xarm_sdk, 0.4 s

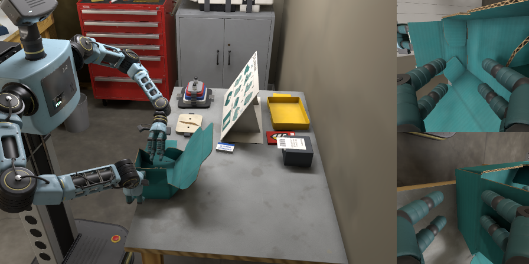R 409 -127 879, -9 54 -84, -13 83 54, 45, tips 19 -31 131, 19 30 131, -19 31 131, -19 -31 131. L 415 66 891, 9 -89 -44, -5 44 -90, 42, tips 19 31 132, 19 -28 131, -19 -28 131, -19 28 132. Base. Camera 824 -1050 1826, -17 80 -58, 98 20 -1
right.set_servo_cartesian([409.4, -126.9, 879.5, 147.1, -0.4, -171.1])
right.set_gripper_position(344)
right.move_thumb(18.5, -31.0, 130.8)
right.move_index(18.6, 30.4, 131.0)
right.move_middle(-18.6, 30.9, 130.8)
right.move_ring(-18.6, -30.6, 130.8)
left.set_servo_cartesian([415.3, 66.0, 891.3, -116.4, 0.0, -174.1])
left.set_gripper_position(323)
left.move_thumb(18.6, 30.6, 131.9)
left.move_index(18.6, -28.0, 131.0)
left.move_middle(-18.6, -28.0, 131.2)
left.move_ring(-18.6, 28.4, 131.8)
base.move(0.0, 0.0, 0.0)

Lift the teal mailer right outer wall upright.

right.set_servo_cartesian([407.8, -111.3, 848.1, 167.5, -0.2, -171.9])
right.set_gripper_position(348)
right.move_thumb(18.5, -30.7, 130.7)
right.move_index(18.6, 30.9, 131.1)
right.move_middle(-18.6, 32.6, 130.6)
right.move_ring(-18.6, -30.6, 130.9)
left.set_servo_cartesian([416.3, 66.4, 890.5, -116.0, 0.0, -174.1])
left.set_gripper_position(312)
left.move_thumb(18.6, 28.4, 130.9)
left.move_index(18.6, -28.3, 130.7)
left.move_middle(-18.6, -27.7, 131.3)
left.move_ring(-18.6, 28.0, 130.7)
